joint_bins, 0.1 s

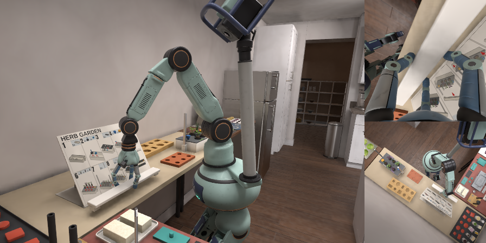R joints -7 20 121 -2 30 53, 392 52 54, 1 0 -100, 72 -70 0, 72, tips 0 -34 154, 41 26 146, -41 26 147. Torso joints 275. Base. Camera 411 1024 517, -25 -95 -19, -97 24 3

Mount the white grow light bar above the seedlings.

134 116 130 130 138 121 102 128 128 128 128 128 128 128 128 128 128 128 128 128
